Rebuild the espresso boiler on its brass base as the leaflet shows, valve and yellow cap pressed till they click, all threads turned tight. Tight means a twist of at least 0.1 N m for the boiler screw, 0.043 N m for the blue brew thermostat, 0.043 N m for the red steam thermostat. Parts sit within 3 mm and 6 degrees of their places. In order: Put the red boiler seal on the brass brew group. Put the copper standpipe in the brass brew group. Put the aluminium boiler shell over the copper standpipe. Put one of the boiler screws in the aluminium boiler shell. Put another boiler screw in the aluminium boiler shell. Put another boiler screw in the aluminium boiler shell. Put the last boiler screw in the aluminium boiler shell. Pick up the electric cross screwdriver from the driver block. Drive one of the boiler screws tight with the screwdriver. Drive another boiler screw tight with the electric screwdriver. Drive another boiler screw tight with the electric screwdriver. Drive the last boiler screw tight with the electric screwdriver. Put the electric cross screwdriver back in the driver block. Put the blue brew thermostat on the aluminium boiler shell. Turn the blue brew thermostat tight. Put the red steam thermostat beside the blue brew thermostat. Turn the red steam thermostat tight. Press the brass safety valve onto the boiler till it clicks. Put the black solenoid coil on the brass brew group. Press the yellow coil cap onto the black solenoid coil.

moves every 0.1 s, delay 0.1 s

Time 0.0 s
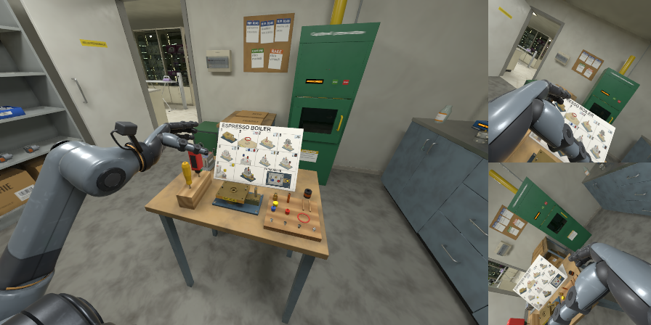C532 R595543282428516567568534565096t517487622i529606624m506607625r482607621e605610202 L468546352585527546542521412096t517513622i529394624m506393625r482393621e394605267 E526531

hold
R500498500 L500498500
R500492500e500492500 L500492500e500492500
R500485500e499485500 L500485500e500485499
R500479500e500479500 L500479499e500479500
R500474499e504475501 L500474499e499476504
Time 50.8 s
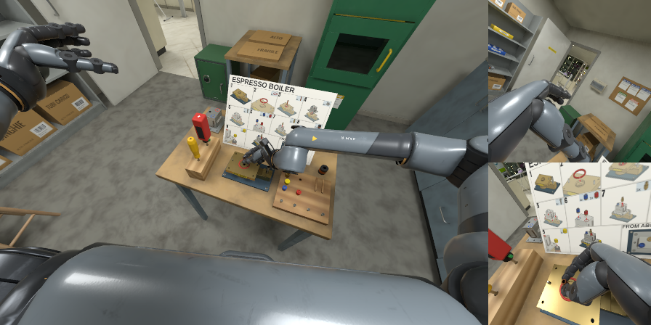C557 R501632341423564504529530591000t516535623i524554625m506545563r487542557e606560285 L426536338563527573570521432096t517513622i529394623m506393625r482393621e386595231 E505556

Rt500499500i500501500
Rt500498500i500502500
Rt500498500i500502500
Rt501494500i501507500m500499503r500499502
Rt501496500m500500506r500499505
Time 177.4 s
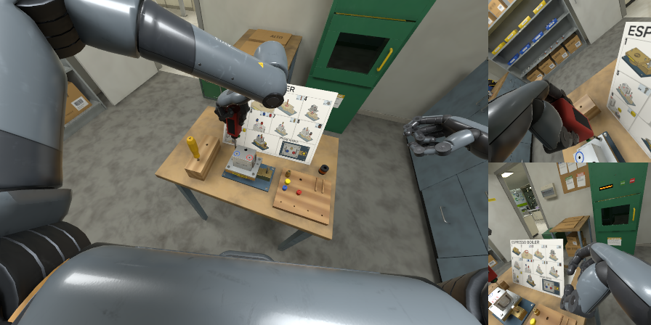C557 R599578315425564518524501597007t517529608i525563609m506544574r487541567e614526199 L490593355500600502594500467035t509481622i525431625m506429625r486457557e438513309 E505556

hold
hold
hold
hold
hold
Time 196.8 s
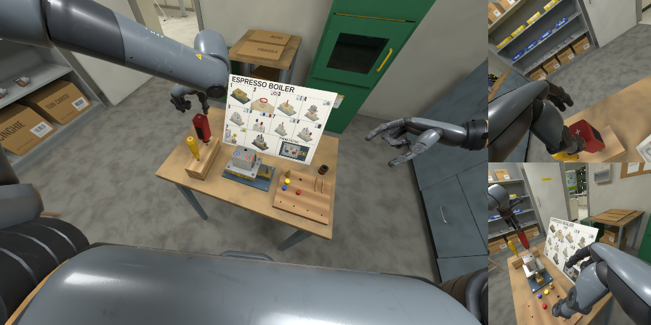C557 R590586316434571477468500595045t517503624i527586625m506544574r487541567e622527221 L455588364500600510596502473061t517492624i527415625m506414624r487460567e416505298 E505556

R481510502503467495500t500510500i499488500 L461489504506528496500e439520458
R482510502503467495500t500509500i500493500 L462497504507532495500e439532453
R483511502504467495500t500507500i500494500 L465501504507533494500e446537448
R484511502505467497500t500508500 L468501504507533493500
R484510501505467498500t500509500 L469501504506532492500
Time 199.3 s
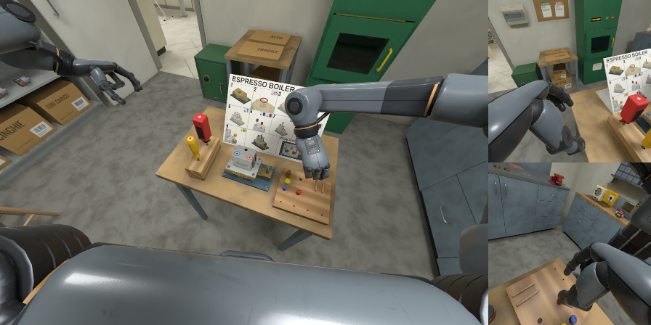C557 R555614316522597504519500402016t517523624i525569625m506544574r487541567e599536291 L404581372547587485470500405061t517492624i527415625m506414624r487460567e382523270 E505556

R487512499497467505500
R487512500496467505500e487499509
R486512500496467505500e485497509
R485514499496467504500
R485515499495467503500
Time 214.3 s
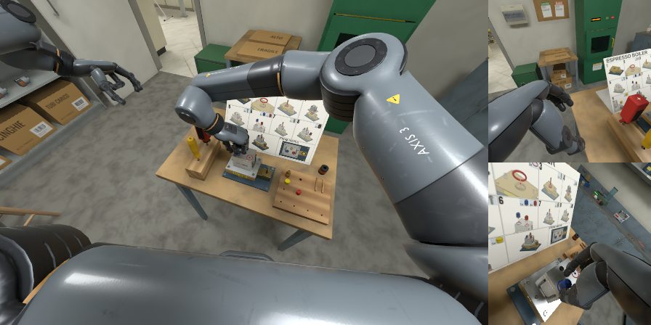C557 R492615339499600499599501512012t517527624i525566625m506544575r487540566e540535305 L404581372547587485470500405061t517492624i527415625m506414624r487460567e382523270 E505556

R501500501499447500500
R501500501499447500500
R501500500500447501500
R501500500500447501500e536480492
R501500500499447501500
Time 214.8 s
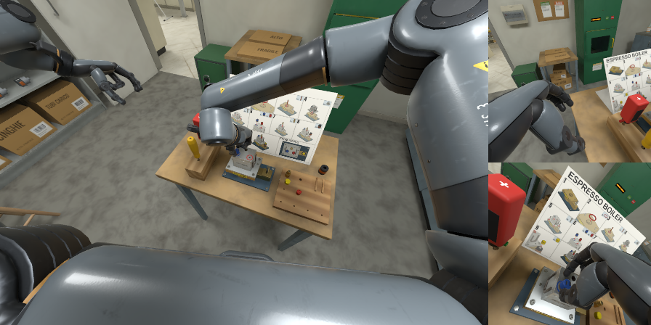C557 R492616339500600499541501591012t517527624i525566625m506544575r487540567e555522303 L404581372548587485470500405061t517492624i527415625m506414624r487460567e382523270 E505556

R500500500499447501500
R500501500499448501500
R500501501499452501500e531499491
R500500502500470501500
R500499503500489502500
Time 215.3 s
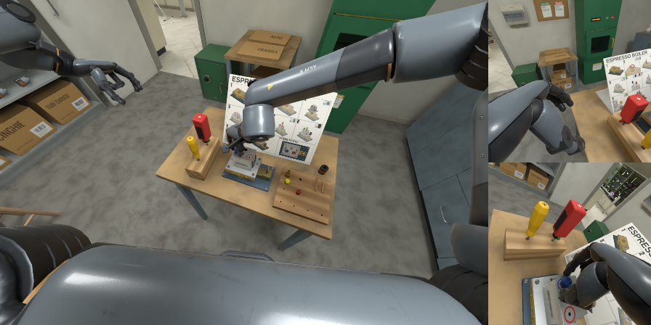C557 R492616339501600499450501587012t517527624i525566625m506544575r487540567e574517299 L404581372547587485470500405061t517492624i527415625m506414624r487460567e382523270 E505556

hold
R500500500
R500500500500501500500t500503500i500497500
R501500500500501500500t500505500i499494500
R500500500500501500500t500505500i499494500
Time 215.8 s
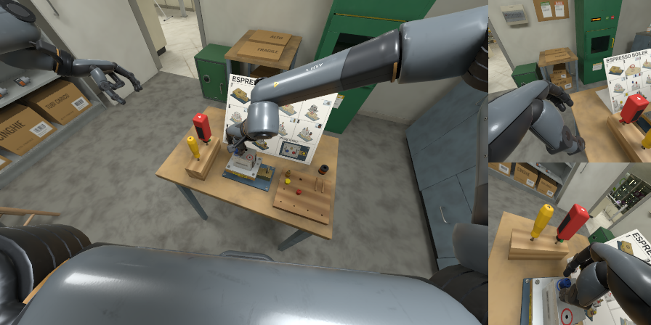C557 R492615340500600499447501585010t517528624i525564625m506544575r487540567e576518298 L404581372547587485470500405061t517492624i527415625m506414624r487460567e382523270 E505556

R500500500500501500500t500505500i499495500
Rt501502499i500497499
R500500500500501500500t501507498i499492497m500500498r500500498
R500500500500503500500t501512496i499488495m500500497r500500497
R501500500500521499500t501513496i499488495m500500497
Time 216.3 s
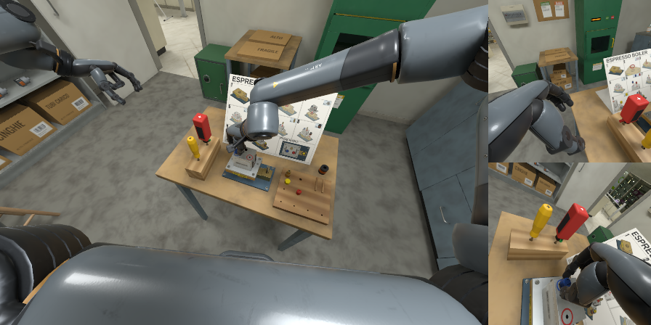C557 R492616340500600499448501586004t517531623i525559625m506544574r487540566e576518298 L404581372547587485470500405061t517492624i527415625m506414624r487460567e382523270 E505556

R501500500500542499500t502514496i499488495m500500497r500500497
R501499500501552499500m500500497r500500497
R501499500501554499500i499488496m500500497
R501499500501555499500m500500497r500500497
R501499500501554499500
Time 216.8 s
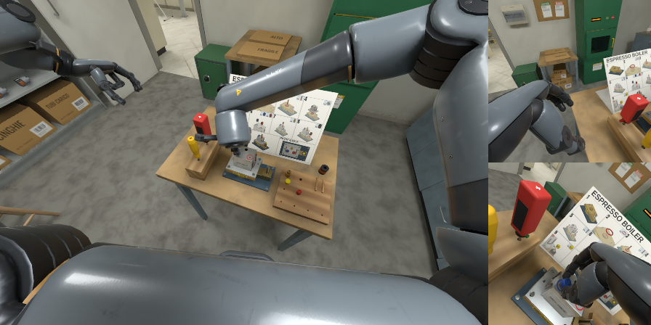C557 R493616339500600499529501596003t515532623i525558624m506544569r487541561e562519302 L404581372547587485470500405061t517492624i527415625m506414624r487460567e382523270 E505556

R500499500500554499500m500500497r500500497
R500499500500554499500
R500499500501554499500t504514496m500500497r500501498
R500499500501554500500
R499499500500554500500
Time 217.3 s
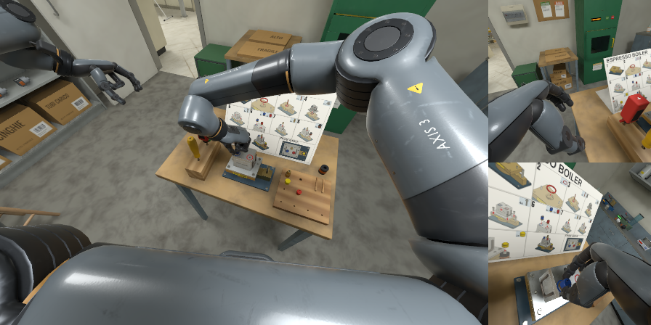C557 R493616338500600499597500525003t514532623i525558625m506544565r487541558e544530305 L404581372547587485470500405061t517492624i527415625m506414624r487460567e382523270 E505556

R499499500500554500500t505513496m500501499r500501499
R499499500501554500500
R499499501501554500500
R499500501500555501500
R499500501501555501500
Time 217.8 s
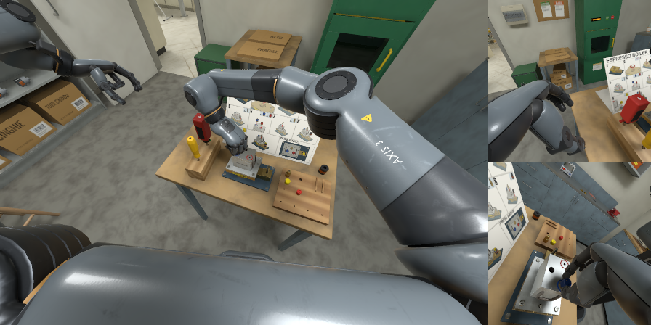C557 R492616338501600499572499430003t515532623i525559625m506545564r486542557e538545306 L404581372547587485470500405061t517492624i527415625m506414624r487460567e382523270 E505556

R499500501501554501500
R499500501500552501500
R499500501500534500500
R499499501500513500500
R499500500500502501500
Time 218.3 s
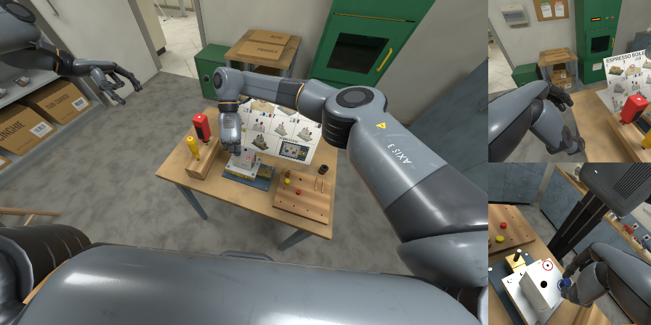C557 R491616339501600499498499400003t515532623i525559625m506545563r486542557e548553307 L404581372547587485470500405061t517492624i527415625m506414624r487460567e381523270 E505556

hold
Rt504510497i499489496
Rt501504499i500496499
R500500500500499500500t500499500i500501500
Ri500501500
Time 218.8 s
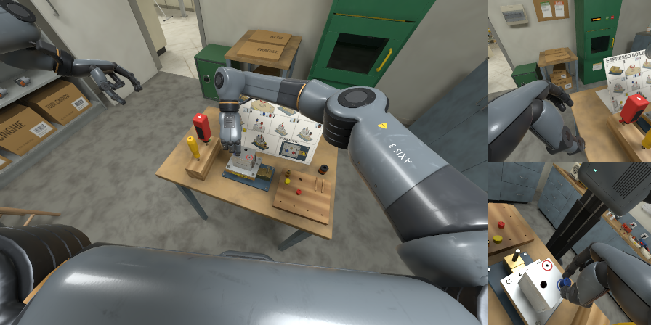C557 R491616339500600499498499400004t516532623i525560625m506545563r486542557e549553307 L404581372547587485470500405061t517492624i527415625m506414624r487460567e382523270 E505556

R499500500500498500500t500498500i500502500
Rt500498500i500502500
R500500500501496500500t500496500i501504500
R501500500501479500500t500498500i500503500
R501499499500458500500i500503500m500500502r500499502
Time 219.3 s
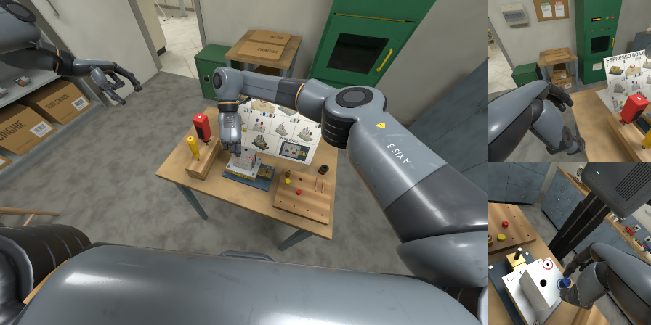C557 R491616339500600499506499400010t516528623i525564625m506545563r486542557e548553307 L404581372547587485470500405061t517492624i527415625m506414624r487460567e382523270 E505556

R500499499499448500500m500499506r500499505
R501499499500446500500t501499500m500498507r500498506
R502499499500445500500m500499507r500499506
R503499500500445500500m500500505r500499505e496472499
R503499501500446500500m500501504
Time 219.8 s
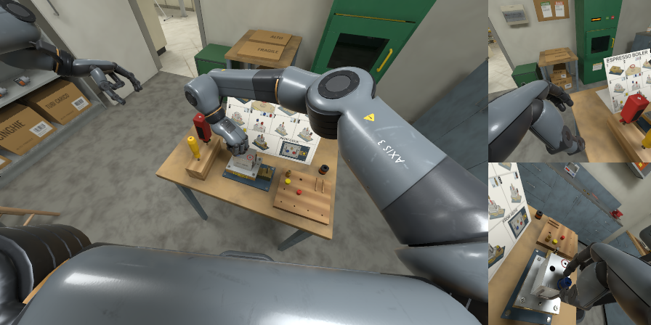C557 R492616338499600499586500450011t516527623i525566625m506543571r487540563e539545306 L404581372548587485470500405061t517492624i527415625m506414624r487460567e382523270 E505556

R502499501500446500500r500500502
R501500500500446500500
R501499500500447500500
R501499500499447500500r500500501
R501499500499447500500
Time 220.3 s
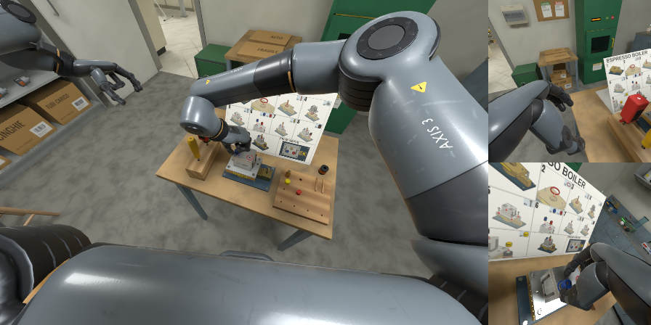C557 R493616339500600499588501548012t517527623i525566625m506544574r487540566e545529305 L404581372548587485470500405061t517492624i527415625m506414624r487460567e382523270 E505556

R501500500500447500500
R501500501500447501500
R500500500499447501500
R500500500499446501500e541491490
R500500500499448501500
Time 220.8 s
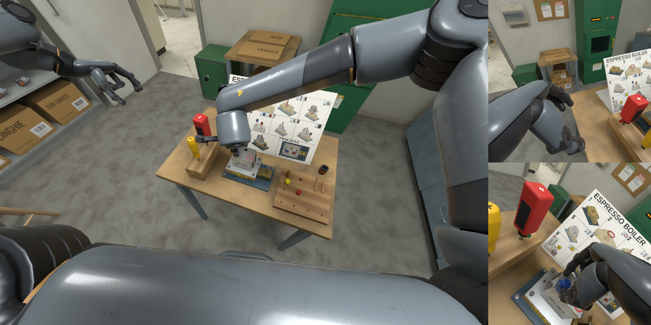C557 R492616339501600499504501600012t517527623i525566625m506544574r487540567e563519302 L404581372548587485470500405061t517492624i527415625m506414624r487460567e382523270 E505556

R500500500499451501500e532498491
R500500501500467502500e517498494
R500499503500487502500
hold
hold
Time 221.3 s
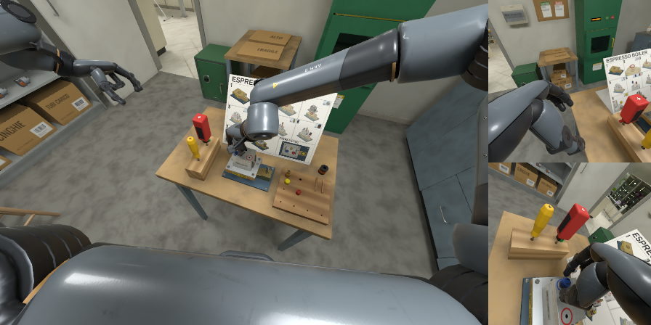C557 R492616340500600499446501584012t517527623i525566625m506544574r487540567e575517298 L404581372547587485470500405061t517492624i527415625m506414624r487460567e382523270 E505556

Ri500497500
R501500500500501500500t500504501i499494500
Ri499493500
R500500500500501500500t500504500
Rt500503499i500497499
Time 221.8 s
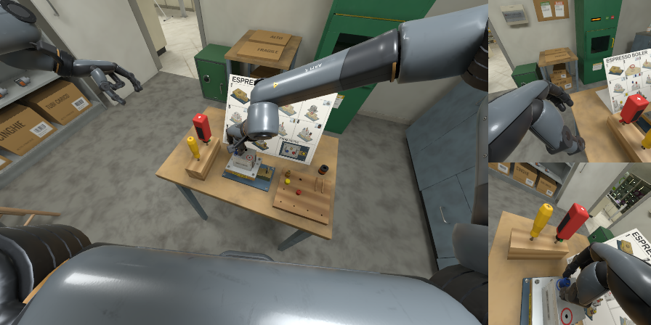C557 R492616340500600499447501585006t517530624i525561626m506544574r487540567e576517298 L404581372547587485470500405061t517492624i527415625m506414624r487460567e382523270 E505556

R500500499500505500500t501505498i500493497r500500499
R500501499500523500500t501510497i499489496m500500497r500500497e489504505
R500500499500543499500t502513496i499486495
R501499499501552499500m500500497r500500497
R501499500501554499500m500500497r500500497
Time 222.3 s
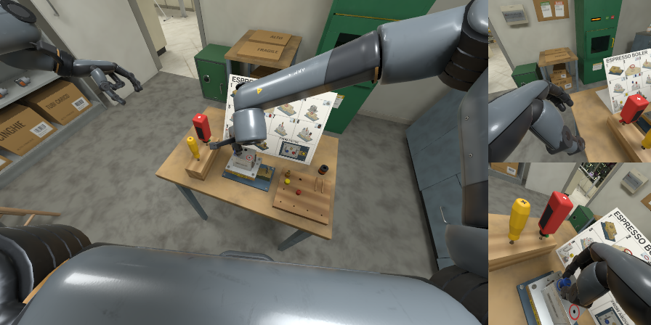C557 R492616340500600498489502599003t516532623i525559625m506544572r487540564e570518300 L404581372547587485470500405061t517492624i527415625m506414624r487460567e382523270 E505556

R500499500501555499500m500500497r500500497
R500499500501555499500m500500497r500500497e457513507
R500499500500554499500
R500499500500555499500i499489496m500500497r500500497
R499499500500555499500
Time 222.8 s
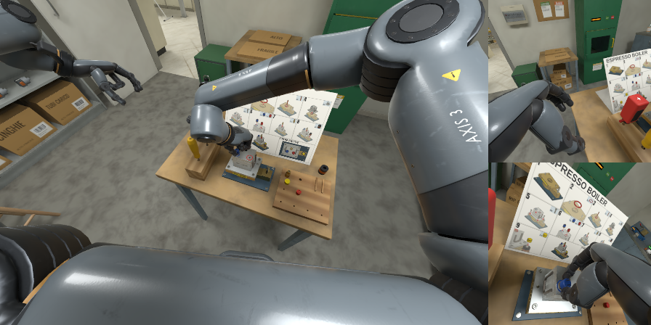C557 R493616339499600499579501561003t515531623i524557624m506544568r487540560e550525305 L404581372547587485470500405061t517492624i527415625m506414624r487460567e382523270 E505556

R499499500501555499500
R499499500501555499500t505513497m500500497r500501499
R499499501500554500500
R498499501500554500500
R498499501501555500500t506512497i499488495m500501499r500501499
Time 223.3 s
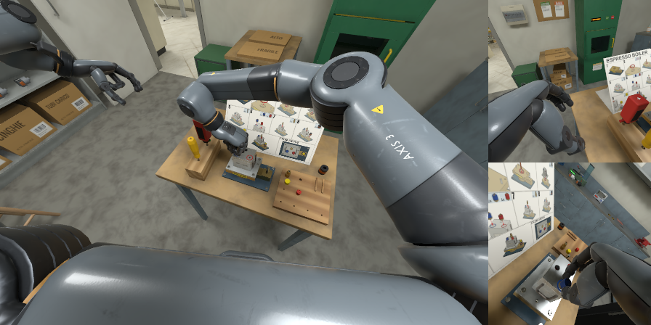C557 R492616338500600499593500463003t514532623i525558625m506544564r487541558e539540306 L404581372547587485470500405061t517492624i527415625m506414624r487460567e382523270 E505556

R499500501501555500500
R499500501500555500500
R499500502500555500500
R500500502500551501500
R500500501500532501500
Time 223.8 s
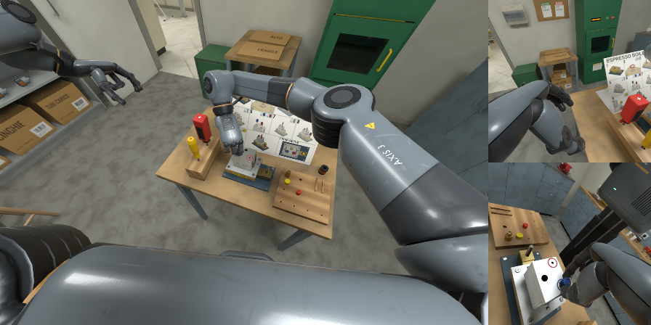C557 R491616339501600499517499402003t516532623i525559625m506545563r487542557e543552307 L404581372547587485470500405061t517492624i527415625m506414624r487460567e382523270 E505556

R500500501500512501500
hold
hold
R500500500500499500500t503508498i499490497r500501500
Rt501503499i500497499
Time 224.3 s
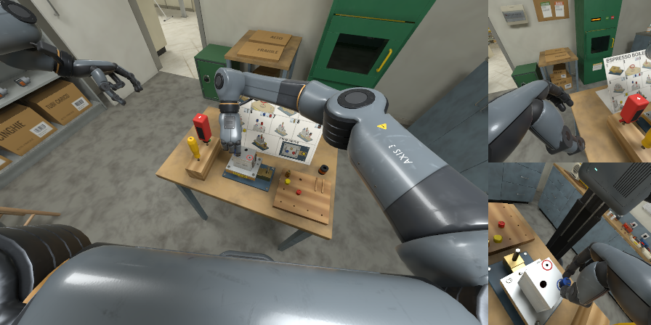C557 R491616339500600499498499400003t517532623i525559625m506545563r487542557e549554307 L404581372547587485470500405061t517492624i527415625m506414624r487460567e382523270 E505556

R500500500500499500500t500499500i500501500r500499500
R500500500500499500500t500499500i500501500r500499500
R500500500500499500500t500498500i500502500
R500500500500495500500t500498500i500502500
R501500500500476500500t500496500i500504500
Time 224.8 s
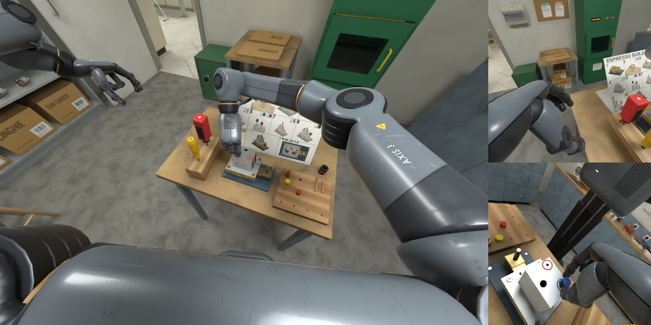C557 R491616339500600499501499400007t516530623i525562625m506545563r487542557e549554307 L404581372547587485470500405061t517492624i527415625m506414624r487460567e382523270 E505556

R501500500500456500500t500498500
R500499499500448500500m500499503r500500502
R501499499500446500500m500500506r500499505
R502499499499446500500t501499500m500500506r500499507
R503499500499446500500m500500506r500499506
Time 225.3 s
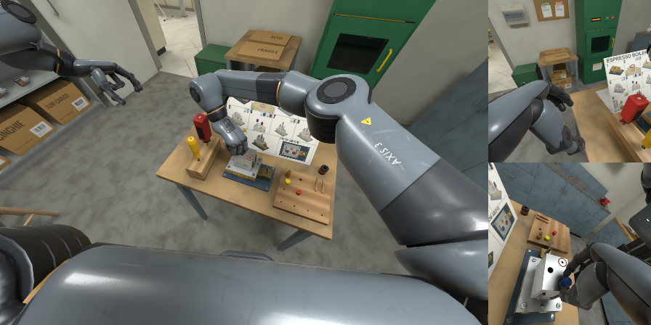C557 R492616339499600499575500434011t516528623i525565625m506544567r487541560e539548306 L404582372548587485470500405061t517492624i527415625m506414624r487460567e382523270 E505556

R503499500500446500500m500500505r500500505e504469499
R502499500500447500500m500499505r500500503
R501499500500446500500
R501499500500447500500
R501499501500447500500
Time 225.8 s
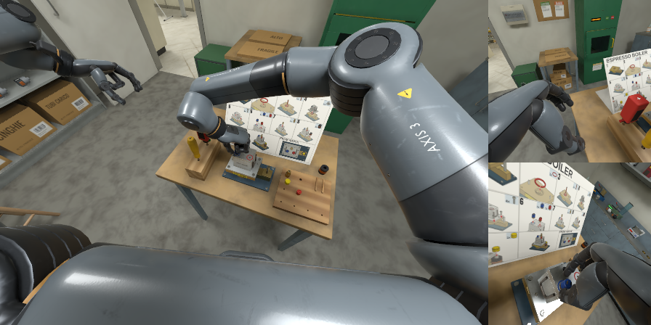C557 R493616339500600499595500531011t517527623i525565625m506544574r487540566e543532305 L404581372548587485470500405061t517492624i527415625m506414624r487460567e382523270 E505556

R501500501499447500500
R501500500499447501500
R500500500499447501500
R500500500499447501500
R500500500500447501500
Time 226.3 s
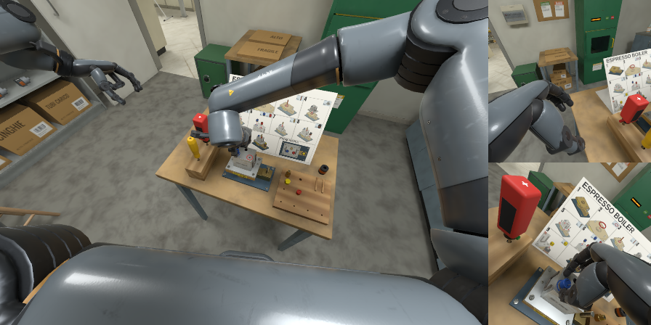C557 R492616339500600499522501597011t517527623i525565625m506544575r487540566e559520303 L404581372548587485470500405061t517492624i527415625m506414624r487460567e382523270 E505556

R500500500500449501500
R500500501499452501500e529498491
R500500502499468502500e515495493
R500499502500489502500
hold
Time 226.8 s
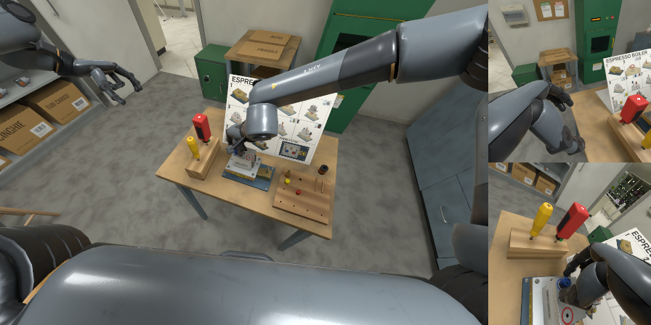C557 R492616340500600499447501585011t517527623i525565625m506544575r487540566e575517298 L404581372547587485470500405061t517492624i527415625m506414624r487460567e382523270 E505556

hold
Rt500502500i500496499
Rt500504500i500494499
R500500500500501500500t500504500
Rt500504500i500496500
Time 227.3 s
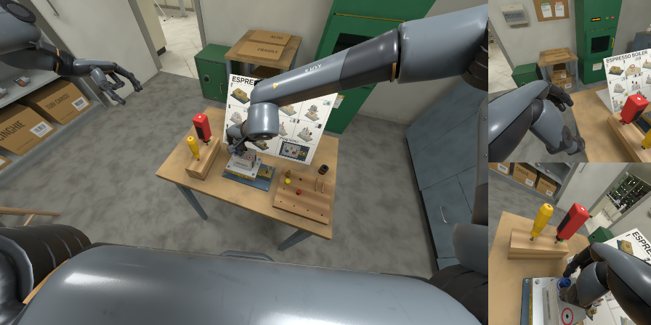C557 R492616340500600499447501585007t517529623i525561625m506544575r487540566e576517298 L404581372547587485470500405061t517492624i527415625m506414624r487460567e382523270 E505556

R500500500500501500500t500504500i500501500
R500500500500505500500t500502499i500498499e499504502
R501500499499523499500t501507498i500493498m500500498r500500498e490504505
R501500500500543499500t501510497i499490497m500500497r500500497
R500500500501552499500i499489496
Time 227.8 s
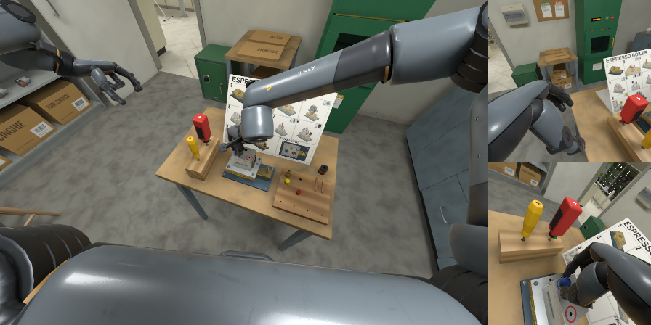C557 R492616340500600498470502595004t517532623i525560625m506544574r487540565e574518299 L404581372547587485470500405061t517492624i527415625m506414624r487460567e381523270 E505556

R500500500501555499500t501510497i499489496m500500497r500500497
R501500500501555499500t502511497i499490496m500500497r500500497
R501499500501554499500t503511497m500500497
R500499500501555499500t504511497m500500497r500500497
R500499500500555498500
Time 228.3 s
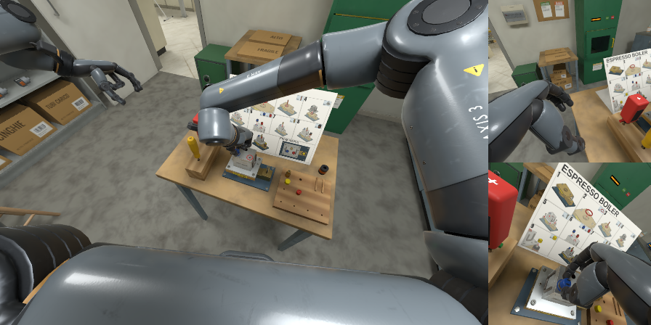C557 R493616339499600499565501576003t515531623i525558624m506544569r487540561e554523304 L404581372547587485470500405061t517492624i527415625m506414624r487460567e382523270 E505556

R500499500500555499500m500500497r500501497
R499500500501555499500
R499500501501554499500i499491497m500500497r500501498
R499499501500555500500
R499499501500554500500
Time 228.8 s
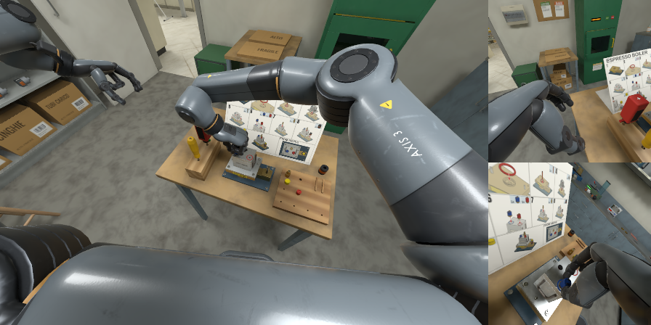C557 R492616338500600499599500483003t515532623i525559624m506544565r487542557e540538306 L404581372547587485470500405061t517492624i527415625m506414624r487460567e382523270 E505556

R499500501501554500500t504512497i499488496m500501499r500501499
R499500501501555500500
R500500501500555500500
R500500501500554500500
R499500501500551500500e530509503
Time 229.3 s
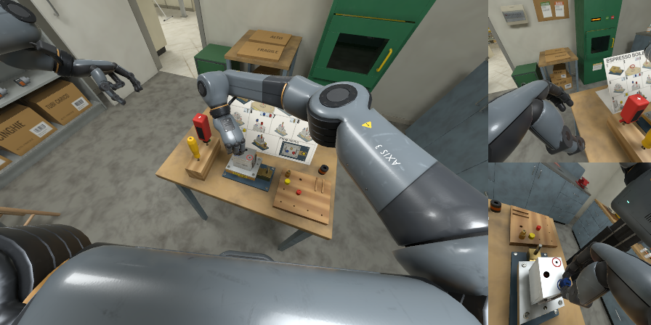C557 R492616338500600499536499407003t516532623i525559625m506545564r486543556e541551306 L404581372547587485470500405061t517492624i527415625m506414624r487460567e382523270 E505556

R500500501500532501500
R500500500500511501500
hold
hold
hold
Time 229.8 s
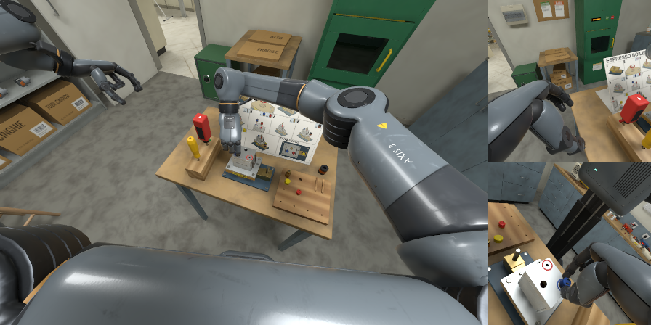C557 R491616339500600499499499400003t516532623i525559625m506545564r486543556e549553307 L404581372547587485470500405061t517492624i527415625m506414624r487460567e382523270 E505556

hold
Rt502506499i500494498
Rt501500500i500499500
R500500500500499500500t500499500i500501500
Rt500499500i500502500
R500501500500499500500t500498500i500502500
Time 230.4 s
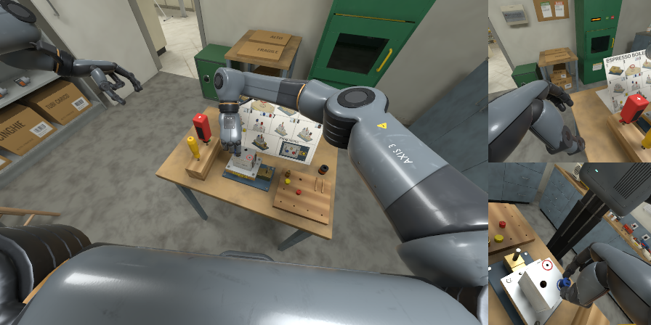C557 R491616339500600499500499400006t516530623i525560625m506545564r486543556e549553307 L404581372547587485470500405061t517492624i527415625m506414624r487460567e382523270 E505556

R500500500500495500500t500497500i500503500
R501500500500476500500i500503500
R501500500500457500500i500503500m500499504r500499503
R500499499500448500500m500500506r500498506
R501498499500445500500t501500500m500500506r500498508
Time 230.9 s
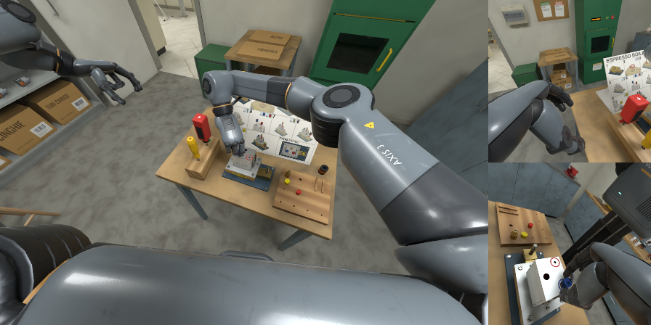C557 R492617338499600499543499410010t516527623i525565625m506544566r487542558e542552306 L404581372547587485470500405061t517492624i527415625m506414624r487460567e382523270 E505556

R502499499500446500500i500501500m500500506r500499506
R503499500500446500500m500500505r500500504
R503499501500446500500m500500504r500500503
R502499501500446500500
R501499500500447500500
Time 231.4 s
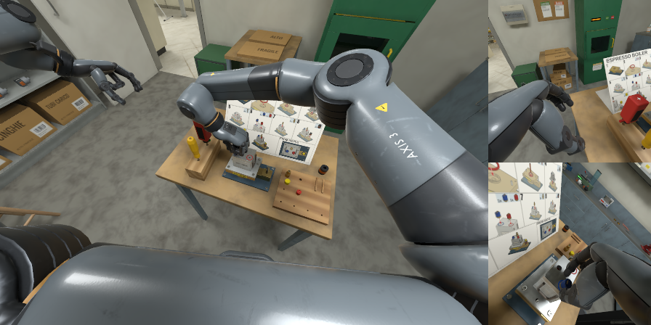C557 R492616339499600499600501491011t517527623i525566625m506544574r487540566e539539306 L404581372547587485470500405061t517492624i527415625m506414624r487460567e382523270 E505556

R501500500500448500500m500500501
R501500501500447500500
R501499501499447500500
R501499500499446500500
R500500500500447501500e535481493
